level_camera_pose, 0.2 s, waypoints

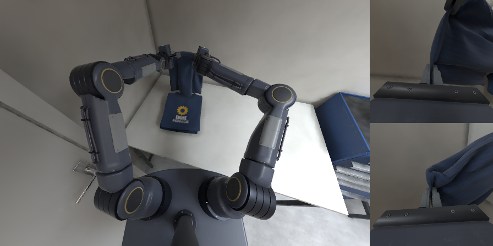R 74 396 722, -7 32 95, -29 90 -32, 5. L -70 396 740, 29 30 91, 17 92 -36, 6. Base. Head 0 57. Camera 1588, 0 84 54, 100 0 0
R518599430493532595471590468005 L482599435529530591517592464006 B500500500 E500500

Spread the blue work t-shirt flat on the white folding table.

R519598432494532595478592468002 L483598437529530591511593465007
